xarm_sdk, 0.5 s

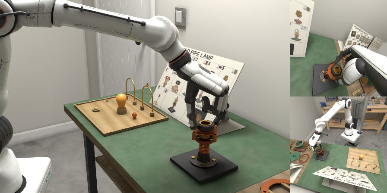R 700 0 155, 0 0 -100, 99 -15 0, 29, tips 3 32 178, 39 101 178, 9 64 99, -14 58 89, -30 57 80. Camera 477 -853 554, 5 94 -35, 100 -6 -1
arm.set_servo_cartesian([699.5, -0.1, 155.1, -179.8, 0.0, 81.4])
arm.set_gripper_position(181)
arm.move_thumb(3.3, 32.1, 177.7)
arm.move_index(39.0, 101.5, 178.4)
arm.move_middle(9.2, 63.5, 98.7)
arm.move_ring(-14.2, 58.5, 88.7)
arm.move_little(-30.4, 57.4, 79.9)

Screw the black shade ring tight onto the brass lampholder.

arm.set_servo_cartesian([699.4, -0.3, 155.0, -179.7, 0.0, 81.3])
arm.set_gripper_position(0)
arm.move_thumb(2.6, 51.8, 177.1)
arm.move_index(42.3, 81.3, 176.4)
arm.move_middle(9.2, 63.5, 98.4)
arm.move_ring(-14.3, 58.4, 88.2)
arm.move_little(-30.5, 57.5, 79.2)
